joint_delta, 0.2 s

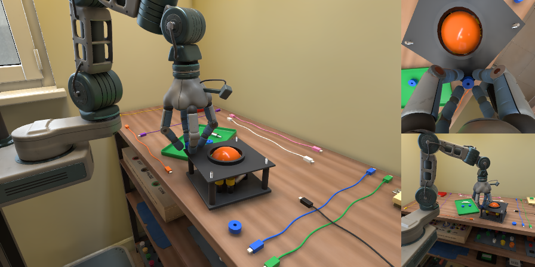R joints 10 54 4 114 0 62 136, 363 -320 99, 0 0 -100, -94 35 0, 31, tips 0 -25 158, 25 0 158, 0 25 158, -25 0 157. Torso joints 573. Base. Camera 95 -787 345, 50 78 -38, 83 -55 -3

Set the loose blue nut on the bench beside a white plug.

R500500500500500500497490t500505500i494500500m500494500r504500501
